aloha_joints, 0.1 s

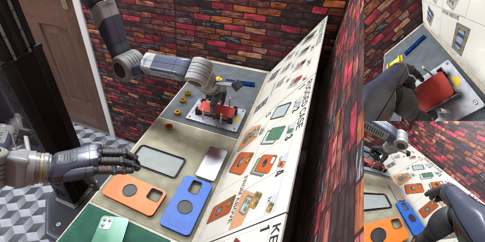R joints 82 4 -46 109 69 -86 -65, 436 -226 143, 40 36 -85, 63 56 53, 96, tips 15 -12 123, 21 106 124, 4 106 125, -13 107 122, -28 104 102. L joints -17 33 5 67 -41 -103 95, 534 218 32, 5 0 -100, -1 -100 0, 44, tips 15 -6 122, 15 -87 123, 6 -43 71, -10 -41 62, -22 -40 56. Torso joints 609. Base. Camera 755 -508 635, -34 67 -66, 91 42 -3
[-0.295, 0.577, 0.085, 1.171, -0.709, -1.793, 1.657, 0.46, 0.015, -0.006, 0.122, 0.015, -0.087, 0.123, 0.006, -0.043, 0.071, -0.010, -0.041, 0.062, -0.022, -0.040, 0.056, 1.439, 0.073, -0.809, 1.900, 1.207, -1.502, -1.137, 1.00, 0.015, -0.012, 0.123, 0.021, 0.106, 0.124, 0.004, 0.106, 0.125, -0.013, 0.107, 0.122, -0.028, 0.104, 0.102, 0.609, 0.000, 0.000, 0.000]

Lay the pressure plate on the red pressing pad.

[-0.294, 0.579, 0.084, 1.176, -0.710, -1.798, 1.652, 0.47, 0.015, -0.006, 0.122, 0.015, -0.089, 0.123, 0.006, -0.044, 0.073, -0.010, -0.041, 0.064, -0.022, -0.040, 0.057, 1.439, 0.073, -0.809, 1.900, 1.207, -1.503, -1.137, 1.00, 0.015, -0.012, 0.123, 0.021, 0.106, 0.124, 0.004, 0.106, 0.125, -0.013, 0.107, 0.122, -0.028, 0.104, 0.102, 0.609, 0.000, 0.000, 0.000]
